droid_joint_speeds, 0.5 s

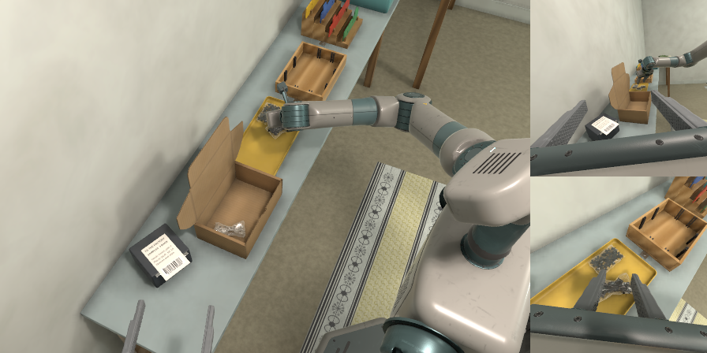R joints 41 48 -47 107 -163 102 83, 659 -467 71, 42 -54 -73, -75 -66 5, 50. L joints 6 36 23 123 109 -73 139, 505 274 292, 43 -90 -10, -90 -43 -3, 128. Torso joints 706. Camera 177 488 1242, 29 -50 -82, -87 -49 0

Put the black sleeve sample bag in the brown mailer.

[0.38, -0.12, -0.40, -0.30, 0.23, 0.37, 0.72, 0.58, 0.00, 0.00, 0.00, 0.00, 0.00, 0.00, 0.00, 0.00, -0.002]
